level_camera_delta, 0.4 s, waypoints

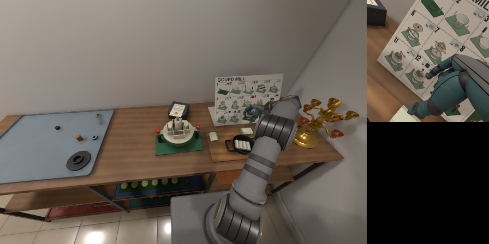R 367 543 542, -31 95 -6, -26 -3 97, 36, tips 13 6 105, 13 72 105, 6 37 62. Base. Head -6 47. Camera 661, 0 73 68, 100 0 0

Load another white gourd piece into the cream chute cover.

R556564481495519515499t500500500i500500500m500500500 B500500500 E499500
